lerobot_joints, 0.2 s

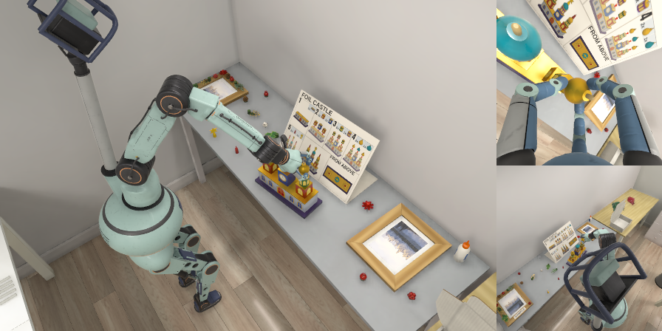R joints 42 24 104 64 30 -31, 498 -329 246, 60 -3 -80, 36 -88 30, 36, tips 0 -28 146, 19 10 146, -24 14 146. Torso joints 272. Base. Camera -157 -1135 1474, 30 58 -75, 82 -56 -10
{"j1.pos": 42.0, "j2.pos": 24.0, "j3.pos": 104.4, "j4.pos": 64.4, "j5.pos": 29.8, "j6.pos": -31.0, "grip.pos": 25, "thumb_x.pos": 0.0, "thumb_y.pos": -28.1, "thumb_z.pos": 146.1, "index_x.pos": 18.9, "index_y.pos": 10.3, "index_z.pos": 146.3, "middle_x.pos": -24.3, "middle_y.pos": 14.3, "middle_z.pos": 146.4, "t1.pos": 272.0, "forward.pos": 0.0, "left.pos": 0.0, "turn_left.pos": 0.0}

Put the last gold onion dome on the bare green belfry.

{"j1.pos": 41.5, "j2.pos": 24.5, "j3.pos": 104.7, "j4.pos": 65.7, "j5.pos": 29.4, "j6.pos": -32.1, "grip.pos": 15, "thumb_x.pos": 0.0, "thumb_y.pos": -19.6, "thumb_z.pos": 143.0, "index_x.pos": 9.5, "index_y.pos": 4.5, "index_z.pos": 142.1, "middle_x.pos": -13.3, "middle_y.pos": 7.2, "middle_z.pos": 142.3, "t1.pos": 272.0, "forward.pos": 0.0, "left.pos": 0.0, "turn_left.pos": 0.0}
